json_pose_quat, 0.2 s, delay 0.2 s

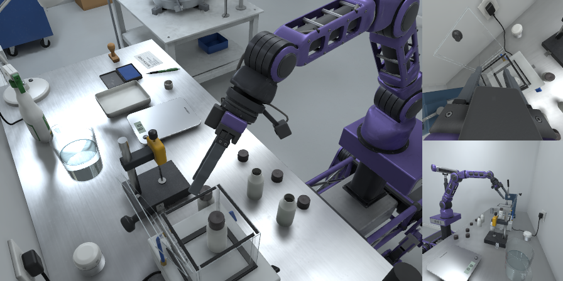R 721 50 322, 66 9 -75, -50 -69 -52, 50. Camera 896 394 804, -36 -61 -70, -84 54 -3
{"arm": {"position": [0.721, 0.050, 0.322], "rotation": [0.176, -0.867, 0.350, -0.307], "gripper": 0.050}}

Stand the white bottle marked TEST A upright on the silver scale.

{"arm": {"position": [0.690, 0.054, 0.290], "rotation": [0.094, -0.937, 0.177, -0.285], "gripper": 0.045}}
